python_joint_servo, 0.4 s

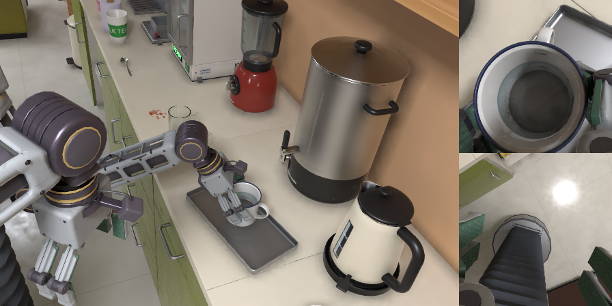R joints 103 23 -86 96 -78 98 -105, 508 12 343, 0 0 -100, 0 -100 0, 112. L joints 10 2 23 108 -1 -83 -3, 596 473 65, 53 19 -83, 34 -94 0, 83. Torso joints 466. Camera 797 -277 873, -24 73 -64, 93 37 8
right.servo_j([1.790, 0.395, -1.497, 1.681, -1.354, 1.704, -1.834])
right.gripper.move(0.112)
left.servo_j([0.176, 0.029, 0.395, 1.884, -0.009, -1.453, -0.058])
left.gripper.move(0.083)
torso.move(0.466)

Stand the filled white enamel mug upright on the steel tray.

right.servo_j([1.789, 0.396, -1.498, 1.682, -1.355, 1.703, -1.833])
left.servo_j([0.160, 0.010, 0.405, 1.862, -0.015, -1.407, -0.070])
left.gripper.move(0.073)
torso.move(0.467)
